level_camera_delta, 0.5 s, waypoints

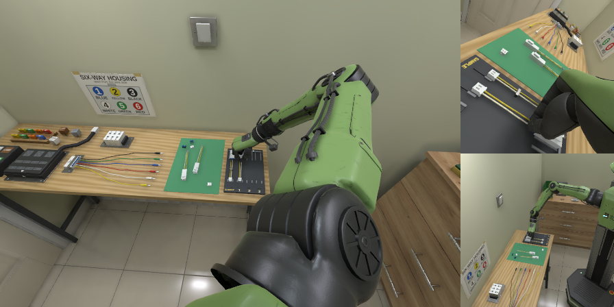R 43 627 532, -4 100 4, -100 -4 6, 0, tips 17 40 124, 17 50 125, 6 44 69, -10 41 61. Head -55 48. Camera 1455, 0 74 67, 100 0 0

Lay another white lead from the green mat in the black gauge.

R500497494495497502504t499492500i499510500m500500506r500499505
